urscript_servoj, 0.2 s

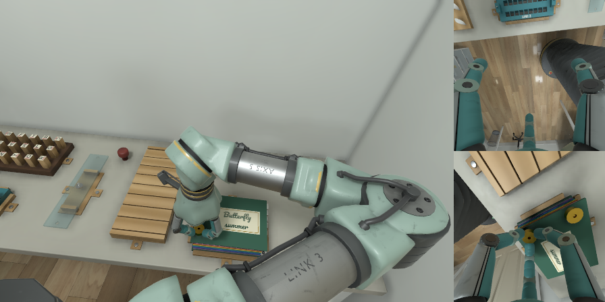R joints 77 86 -81 140 -128 106 -77, 284 -374 67, 0 0 -100, 12 -99 0, 18, tips 0 -17 146, 15 8 146, -14 9 146. L joints 130 51 -98 108 -107 131 -79, 399 270 330, 0 0 -100, 0 -100 0, 142, tips 0 82 147, 71 -41 147, -71 -41 147. Torso joints 302. Base. Camera 13 -316 595, 65 -26 -71, -32 -94 5
servoj([1.3383, 1.5094, -1.4218, 2.4426, -2.2323, 1.8476, -1.3438]) # right
rq_move(222) # right
set_thumb([0.000, -0.017, 0.146]) # right
set_index([0.015, 0.008, 0.146]) # right
set_middle([-0.014, 0.009, 0.146]) # right
servoj([2.2665, 0.8973, -1.7115, 1.8837, -1.8669, 2.2939, -1.3824]) # left
rq_move(0) # left
set_thumb([0.000, 0.082, 0.147]) # left
set_index([0.071, -0.041, 0.147]) # left
set_middle([-0.071, -0.041, 0.147]) # left
set_torso([0.302])
set_base([0.000, 0.000, 0.0000])

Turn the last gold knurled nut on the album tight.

servoj([1.3016, 1.5078, -1.3842, 2.4420, -2.2353, 1.8532, -0.7091]) # right
rq_move(248) # right
set_thumb([0.000, -0.005, 0.140]) # right
set_index([-0.001, 0.000, 0.137]) # right
set_middle([0.000, -0.001, 0.137]) # right
